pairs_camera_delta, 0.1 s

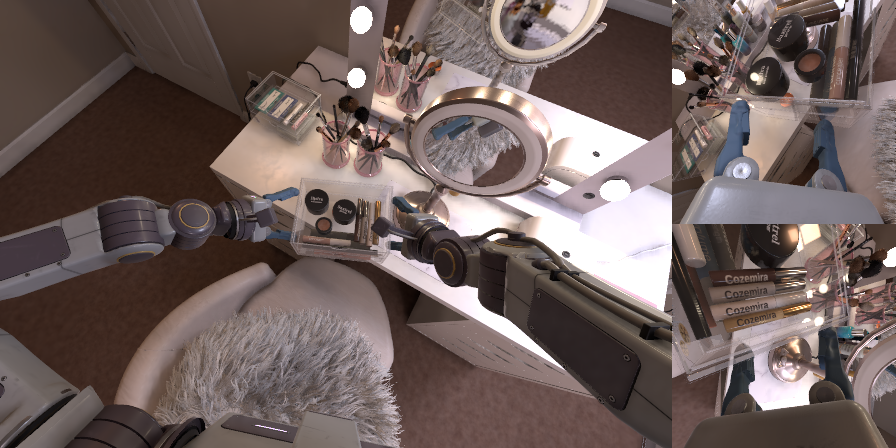R 114 0 514, -30 -27 92, 9 -96 -25, 72. L -87 -19 521, 73 -11 68, -9 96 25, 72. Base. Camera 1412, 0 -36 -93

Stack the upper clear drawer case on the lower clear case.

R: position x=-7 y=-2 z=-1 rotation rx=+0.3 ry=-0.9 rz=-0.6 | L: position x=+5 y=-1 z=-2 rotation rx=+0.0 ry=+0.6 rz=+0.3 | base forward=+2 left=+5 turn_left=-0.3
